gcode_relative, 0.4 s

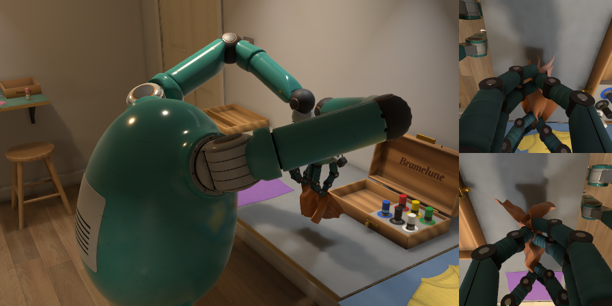R 423 -74 169, 1 6 -100, -100 -1 -1, 0, tips 0 -11 146, 12 4 146, -12 3 147. L 423 13 168, 0 -5 -100, 100 1 0, 0, tips 0 7 146, 12 -5 147, -12 -3 148. Base. Camera -420 -1042 796, 46 81 -37, 86 -50 -2

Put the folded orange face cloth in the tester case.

M100 (base) 21.5 6.7 -0.1
